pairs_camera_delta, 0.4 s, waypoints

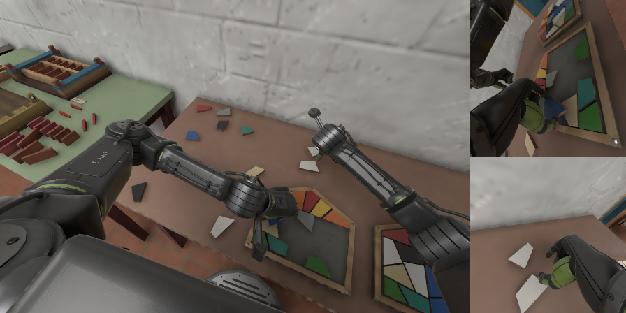R 329 -3 694, -4 40 91, 96 -23 14, 23, tips 15 20 125, 15 73 126, 7 43 74, -10 40 66, -22 39 60. L 119 165 562, -3 40 92, -99 8 -7, 28, tips 15 -17 124, 15 -75 125, 6 -45 63, -10 -43 56, -22 -41 51. Base. Camera 604, 0 -61 -79

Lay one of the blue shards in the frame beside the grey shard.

R: position x=+4 y=-37 z=+45 rotation rx=-0.5 ry=+4.7 rz=+8.0 grip=+1 thumb thumb_x=+0 thumb_y=+0 thumb_z=+0 index index_x=+0 index_y=+0 index_z=+0 middle middle_x=+0 middle_y=+0 middle_z=+0 ring ring_x=+0 ring_y=+0 ring_z=-1 little little_x=+1 little_y=+0 little_z=-1 | L: position x=+67 y=+40 z=-20 rotation rx=-0.7 ry=+16.7 rz=+20.4 grip=-15 thumb thumb_x=+1 thumb_y=-15 thumb_z=-3 index index_x=+2 index_y=+16 index_z=-3 middle middle_x=+0 middle_y=+1 middle_z=+0 ring ring_x=+0 ring_y=+0 ring_z=+0 little little_x=+0 little_y=+0 little_z=+0 | base forward=+0 left=+0 turn_left=+0.0
